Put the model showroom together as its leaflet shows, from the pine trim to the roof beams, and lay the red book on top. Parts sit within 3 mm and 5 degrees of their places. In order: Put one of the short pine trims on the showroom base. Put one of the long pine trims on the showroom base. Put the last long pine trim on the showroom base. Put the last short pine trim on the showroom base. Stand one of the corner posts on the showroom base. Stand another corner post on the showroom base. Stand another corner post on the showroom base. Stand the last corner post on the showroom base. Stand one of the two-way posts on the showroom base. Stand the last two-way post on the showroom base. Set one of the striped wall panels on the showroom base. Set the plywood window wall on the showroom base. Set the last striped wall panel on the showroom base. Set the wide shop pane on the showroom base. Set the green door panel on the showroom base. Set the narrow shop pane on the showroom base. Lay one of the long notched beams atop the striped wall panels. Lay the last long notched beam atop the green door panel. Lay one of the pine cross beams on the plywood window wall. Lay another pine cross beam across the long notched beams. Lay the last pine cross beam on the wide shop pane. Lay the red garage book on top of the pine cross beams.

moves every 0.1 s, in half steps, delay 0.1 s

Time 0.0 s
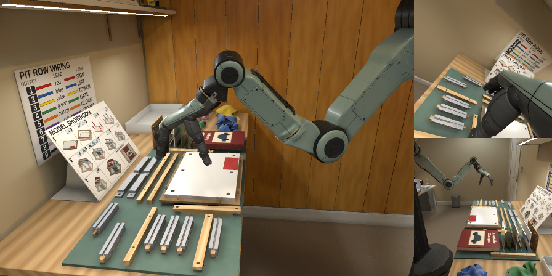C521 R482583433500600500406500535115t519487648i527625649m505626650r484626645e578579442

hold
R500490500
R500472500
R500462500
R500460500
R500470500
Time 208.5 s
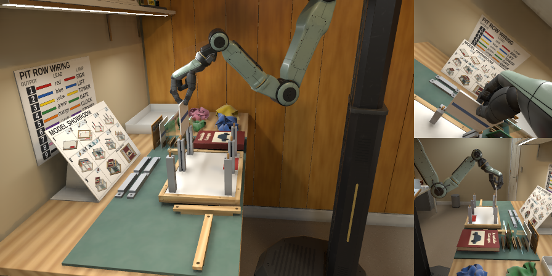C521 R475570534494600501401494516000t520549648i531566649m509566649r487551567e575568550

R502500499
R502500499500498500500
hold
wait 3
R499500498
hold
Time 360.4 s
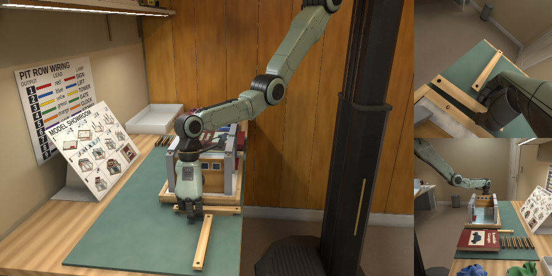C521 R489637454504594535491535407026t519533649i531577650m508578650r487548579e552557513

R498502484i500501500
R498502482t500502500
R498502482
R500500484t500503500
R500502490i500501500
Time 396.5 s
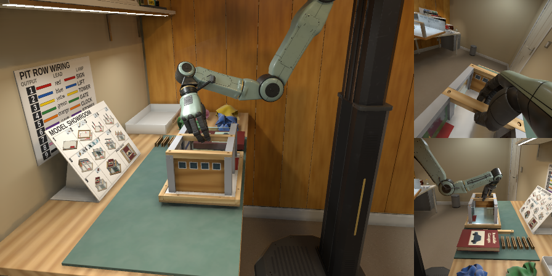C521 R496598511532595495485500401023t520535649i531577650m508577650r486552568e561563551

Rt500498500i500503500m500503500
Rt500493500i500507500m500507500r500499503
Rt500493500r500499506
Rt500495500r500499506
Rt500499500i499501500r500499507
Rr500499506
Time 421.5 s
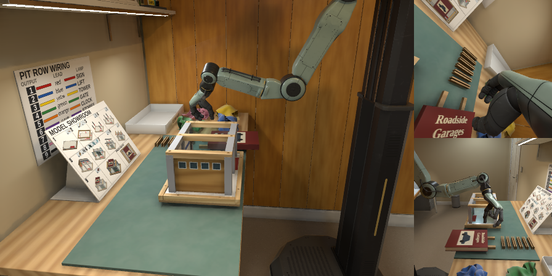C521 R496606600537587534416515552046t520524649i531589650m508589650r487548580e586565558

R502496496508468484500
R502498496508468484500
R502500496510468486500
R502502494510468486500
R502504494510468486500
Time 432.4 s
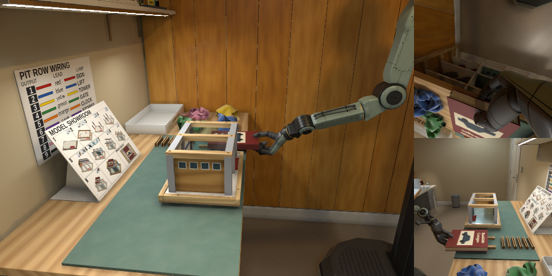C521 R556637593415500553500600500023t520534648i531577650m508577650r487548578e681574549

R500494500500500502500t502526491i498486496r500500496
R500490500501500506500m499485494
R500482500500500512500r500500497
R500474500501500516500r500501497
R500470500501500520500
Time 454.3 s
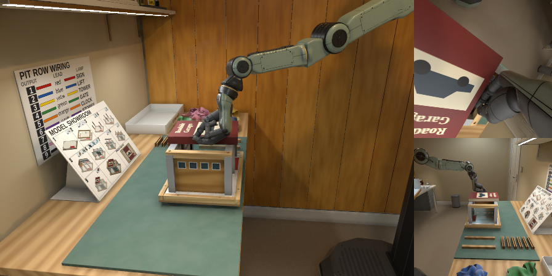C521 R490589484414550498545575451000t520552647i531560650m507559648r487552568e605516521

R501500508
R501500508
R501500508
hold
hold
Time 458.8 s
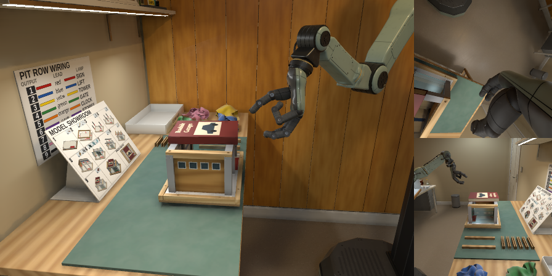C521 R538567454413550497545575451060t519517649i531596650m509596649r487548580e637549509

done
